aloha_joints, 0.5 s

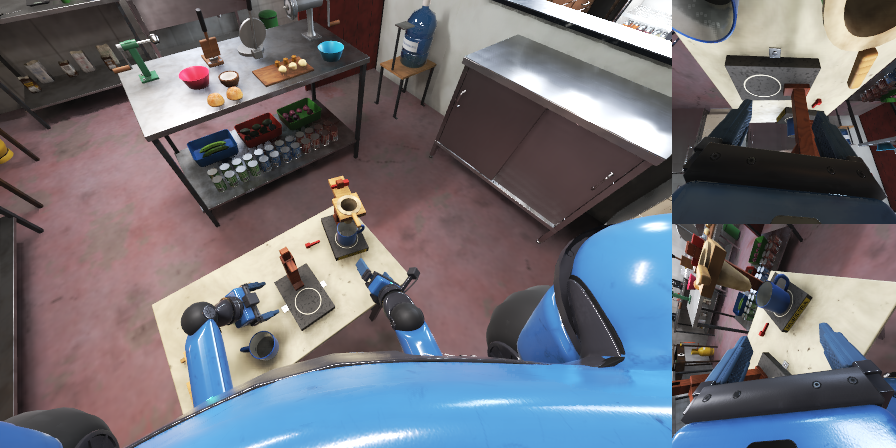R joints -3 -39 123 0 -29 -135, 382 -202 187, 81 5 -58, -37 -73 -57, 94. L joints 11 -21 117 35 -82 -86, 375 137 160, 32 -52 -79, 94 31 17, 85. Torso joints 830. Base. Camera 108 -21 942, 52 -12 -84, -22 -97 0
[0.184, -0.372, 2.044, 0.619, -1.431, -1.507, 0.90, -0.059, -0.673, 2.142, -0.007, -0.514, -2.355, 1.00, 0.830, 0.000, 0.000, 0.000]

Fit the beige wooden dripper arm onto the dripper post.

[0.178, -0.371, 2.043, 0.616, -1.428, -1.503, 0.90, -0.048, -0.671, 2.140, 0.011, -0.514, -2.376, 1.00, 0.830, -0.092, 0.046, 0.099]
